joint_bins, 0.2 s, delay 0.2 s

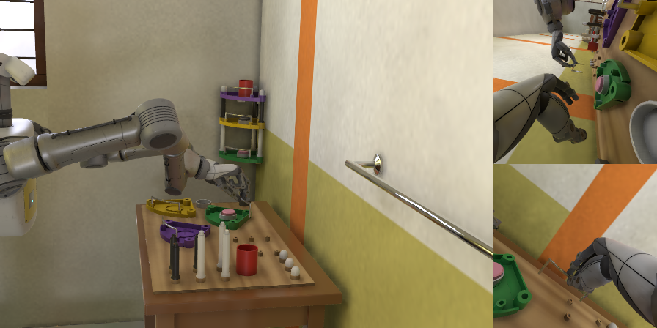R joints 107 29 -114 101 25 -64 125, 740 82 137, 50 6 -87, 86 10 50, 1, tips 17 42 135, 26 59 135, 6 59 135, -11 46 60. L joints 38 64 -26 88 128 -41 -103, 753 334 90, 75 -31 -58, 5 90 -43, 64, tips 12 -11 134, 26 -91 136, 7 -90 136, -11 -43 72. Torso joints 555. Base. Camera 364 -1765 663, 20 95 -22, 98 -20 3

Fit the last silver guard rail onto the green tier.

131 112 132 123 131 125 130 0 128 128 128 128 128 128 128 128 128 128 128 128 128 128 128 128 128 128 128 157 128 128 128 128 128 128 128 128 128 128 128 128 127 128 128 128
